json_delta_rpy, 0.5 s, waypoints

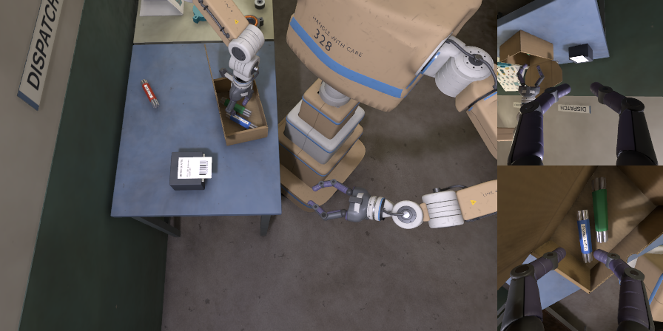R 336 -191 124, 11 -6 -99, -99 -1 -11, 40, tips 0 -29 146, 0 28 146. L 442 202 231, 34 -82 -46, 93 37 0, 28, tips 0 23 146, 0 -22 146. Base. Camera 704 220 1101, -22 -24 -95, -67 74 -3

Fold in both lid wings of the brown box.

{"right": {"position": {"x": -0.6, "y": 0.3, "z": 0.3}, "thumb": {"thumb_x": 0.0, "thumb_y": 0.1, "thumb_z": 0.0}, "index": {"index_x": 0.0, "index_y": 0.2, "index_z": -0.4}}, "left": {"position": {"x": -0.7, "y": 0.3, "z": 0.2}, "thumb": {"thumb_x": 0.0, "thumb_y": 0.2, "thumb_z": 0.1}, "index": {"index_x": 0.0, "index_y": -0.3, "index_z": 0.1}}, "base": {"forward": -17.6, "left": 24.4, "turn_left": -9.9}}
